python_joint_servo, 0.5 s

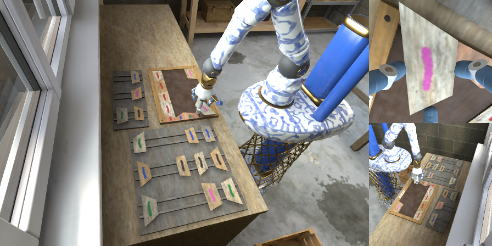R joints -6 31 -18 135 -6 15 0, 367 -105 51, -3 -18 -98, 100 -6 -2, 63, tips 0 -38 146, 32 19 146, -37 21 146. Torso joints 577. Base. Camera 702 587 781, -23 -61 -76, -96 25 10
arm.servo_j([-0.098, 0.547, -0.311, 2.356, -0.104, 0.259, -0.006])
arm.gripper.move(0.063)
arm.move_thumb(0.000, -0.038, 0.146)
arm.move_index(0.032, 0.019, 0.146)
arm.move_middle(-0.037, 0.021, 0.146)
torso.move(0.577)
base.move(0.000, 0.000, 0.000)

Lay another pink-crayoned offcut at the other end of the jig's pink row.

arm.servo_j([-0.039, 0.584, -0.417, 2.431, 0.025, 0.136, 0.170])
arm.gripper.move(0.059)
arm.move_thumb(0.000, -0.036, 0.147)
arm.move_index(0.030, 0.016, 0.146)
arm.move_middle(-0.038, 0.022, 0.147)
